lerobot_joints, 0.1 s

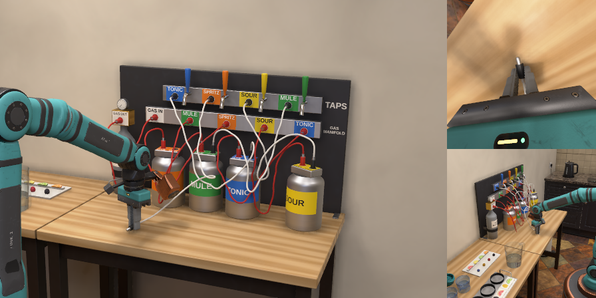R joints 27 -1 119 0 63 16, 542 -243 796, -1 0 -100, 67 74 -1, 14. Camera -1216 -551 1493, 97 2 -24, 2 -100 3
{"j1.pos": 26.6, "j2.pos": -1.4, "j3.pos": 119.0, "j4.pos": -0.5, "j5.pos": 62.5, "j6.pos": 15.6, "grip.pos": 13}

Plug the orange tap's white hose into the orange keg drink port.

{"j1.pos": 26.7, "j2.pos": -2.5, "j3.pos": 117.3, "j4.pos": -0.1, "j5.pos": 64.9, "j6.pos": 15.3, "grip.pos": 0}
